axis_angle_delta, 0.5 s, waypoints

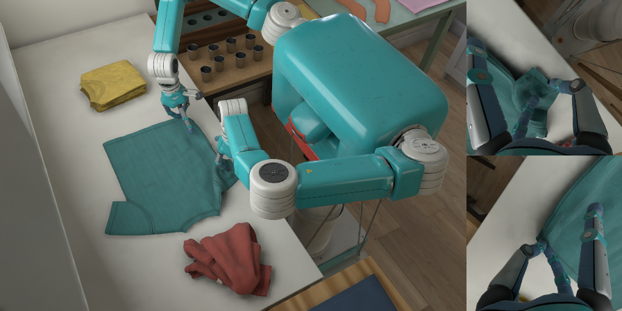R 359 -340 815, -15 0 -99, 99 0 -15, 0, tips 0 -3 124, 83 0 119, 0 6 124, -76 0 122. L 302 -92 813, 0 0 -100, -100 -2 0, 29, tips 0 21 123, 96 0 108, 0 -21 123, -96 0 108. Base. Camera 644 559 1799, -29 -54 -79, -89 46 1

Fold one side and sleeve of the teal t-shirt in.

right position: 0.0 0.0 0.0; thumb: 0.0 2.7 -2.1; index: 0.1 0.0 -0.1; middle: 0.0 -3.5 -3.1; ring: 0.0 0.0 -0.1
left position: 0.0 0.0 -2.0; rotation: 0.51 -0.09 -0.86 0.4; gripper: 2.9; thumb: 0.0 0.0 0.0; index: 0.0 0.0 0.0; middle: 0.0 0.0 0.0; ring: 0.1 0.0 0.0
